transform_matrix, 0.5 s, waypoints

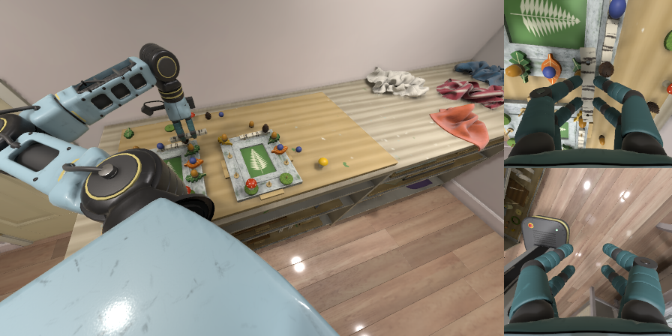R 307 -398 970, 0 0 -100, 19 -98 0, 40, tips 18 -28 131, 19 28 131, -19 28 131, -19 -28 131. L 248 521 954, 0 1 -100, 36 93 1, 14, tips 18 15 130, 19 -15 131, -19 -15 130, -19 15 130. Base. Head 46 53. Camera 102 53 1345, 42 43 -80, 72 -69 0
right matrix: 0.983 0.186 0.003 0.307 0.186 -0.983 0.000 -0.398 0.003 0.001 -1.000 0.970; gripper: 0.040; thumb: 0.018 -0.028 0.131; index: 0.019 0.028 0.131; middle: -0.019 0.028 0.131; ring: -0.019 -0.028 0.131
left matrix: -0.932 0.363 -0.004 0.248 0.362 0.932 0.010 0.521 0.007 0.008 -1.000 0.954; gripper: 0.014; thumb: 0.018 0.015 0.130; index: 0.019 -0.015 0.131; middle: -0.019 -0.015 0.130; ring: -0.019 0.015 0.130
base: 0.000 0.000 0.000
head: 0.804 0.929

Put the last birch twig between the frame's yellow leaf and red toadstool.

right matrix: 0.981 0.195 0.004 0.307 0.195 -0.981 0.001 -0.397 0.004 0.000 -1.000 0.970
left matrix: -0.489 0.872 0.000 0.271 0.872 0.489 0.001 0.453 0.001 0.000 -1.000 0.949; gripper: 0.000; thumb: 0.018 0.008 0.128; index: 0.019 -0.003 0.126; middle: -0.019 -0.005 0.127; ring: -0.019 0.004 0.126
base: 0.000 0.000 -0.001
head: 0.802 0.929
